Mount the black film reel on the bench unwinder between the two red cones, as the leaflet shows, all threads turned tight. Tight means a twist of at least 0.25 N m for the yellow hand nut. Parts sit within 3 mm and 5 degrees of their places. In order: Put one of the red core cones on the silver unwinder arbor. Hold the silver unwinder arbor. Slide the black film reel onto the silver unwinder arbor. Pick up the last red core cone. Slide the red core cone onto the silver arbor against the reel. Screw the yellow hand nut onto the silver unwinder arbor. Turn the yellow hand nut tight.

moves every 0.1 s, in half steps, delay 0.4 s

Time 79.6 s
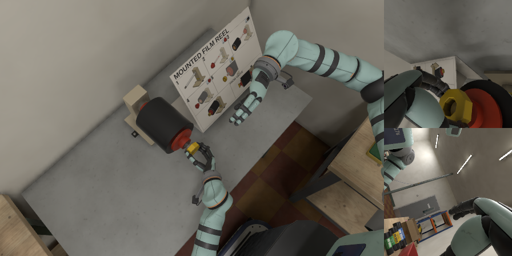C567 R517657323435560453487430430080t513487602i518591603m503592604e613666344 L488731325429498571443444441046t513491605i518433605m504433606e491721210

hold
L498496498498502502500
L496496498489504513500
L494498498475504527500
L494498498452504546500
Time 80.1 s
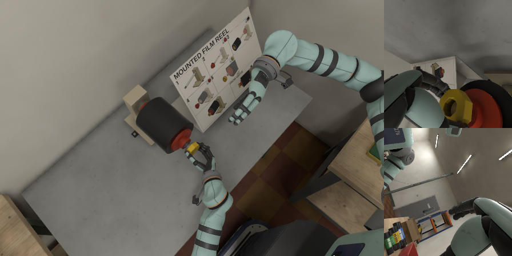C567 R517657323435560453487430430080t513487602i518591603m503592604e613666344 L488731325429498571443443441046t513491605i518434605m504433605e491721210

L494496500433502561500
L494496500423500570500
L494496500421498574500
L494496500421498574500
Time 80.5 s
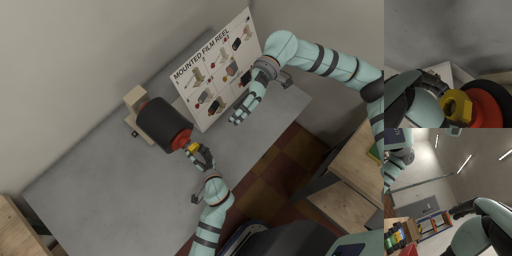C567 R517657323435560453487430430080t513487602i518591603m503592604e613666344 L488731325431498573456422456046t513491605i518433605m504433606e487716215

L496496500425500570500e547456572
L496494500439500555500e535450562
L496494500456498540500e526456549
L494494500475498523500
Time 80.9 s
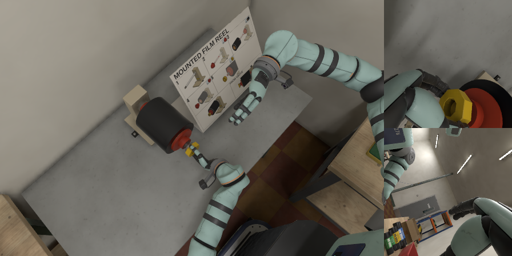C567 R517657323435560453487430430080t513487602i518591603m503592604e613666344 L488732325431502573514402517046t513492605i518434605m504433605e493707231

hold
hold
hold
L496494500t501476496i499515498m500509498e498488506
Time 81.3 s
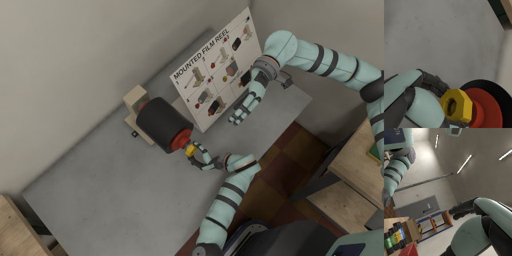C567 R517657323435560453486430430080t513487602i518591603m503592604e613666344 L488732325430504572538417541046t514491605i518433605m504433605e499700240

L498494498t501492500i500505500m500503500e496486508
Lt500501500i500499500m500499500e496488506
L498498498500498500500t500502500
L500512502502496502500t500502500i500499500m500499500e515486517
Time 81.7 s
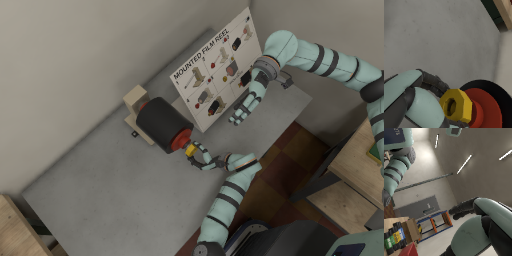C567 R517657323435560453487430430080t513487602i518591603m503592604e613666344 L488731325430504571538417542046t513491605i518433605m504433605e499699241

L504528506504492506500t500502500i500498500m500498500e533482524
L502536502t500503500i500495500m500494500e535488522
L498540498t499503500i500490500m500490500e523494513
L491540488i500492500e510502502
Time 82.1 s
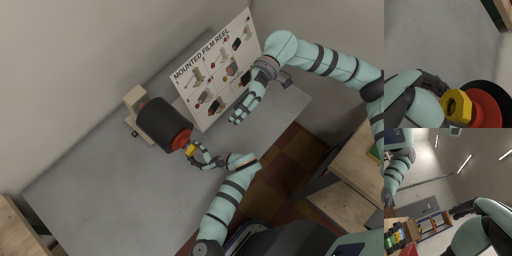C567 R517657323435560453486430430080t513487602i518591603m503592604e613666344 L488734325428502570538417542054t514498604i518431605m504431606e499697243

L483534479t501498501
L475522471t503496501
L470510465502500498500t506494501
L466494464t509494502
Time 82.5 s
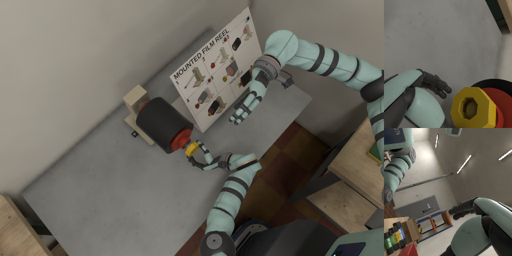C567 R517657323435560453487430430080t513487602i518591603m503592604e613666344 L488742326427500569539418542069t510505604i518423606m504423606e505695245

L468478465t513497501
L475462475t514503501
L485454487t513508500
L498452500t508511499
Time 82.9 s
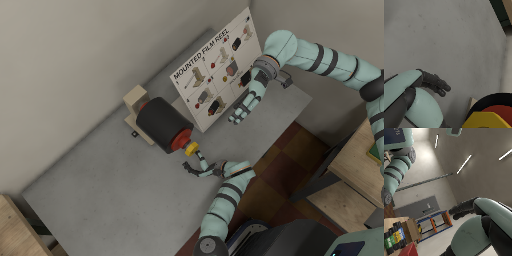C567 R517657323435560453486430430080t513487602i518591603m503592604e613666344 L483745320427501569539418542061t504495604i518422605m504421606e497698241

L509456512t503510499
L517464521t499509499
L523476525t495504499
L527490525t493499500e536480532
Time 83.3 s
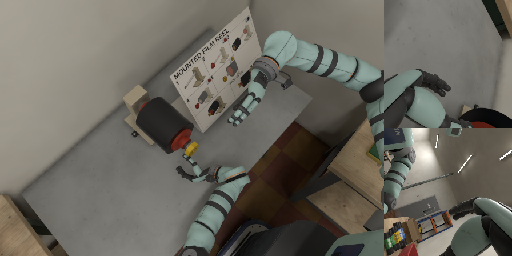C567 R517657322435560453487430430080t513487602i518591603m503592604e613666344 L479736317427501569538417541063t521497605i518422605m504421606e490696238

L527504523e540476534
L523518519t493496500e545490528
L517530515
L506536504t494493501
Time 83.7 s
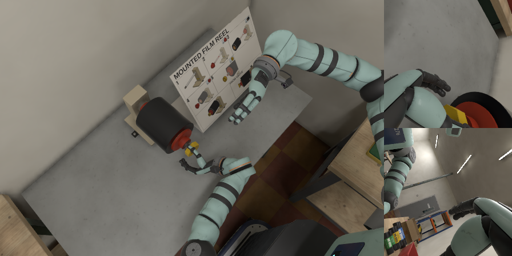C567 R517657323435560453486430430080t513487602i518591603m503592604e613666344 L484733323427501569538417541069t518503604i518422605m504421606e495693243

L496538492t496493501
L485534481t499493501
L477526471500500500500t502493501
L470512465t505494501
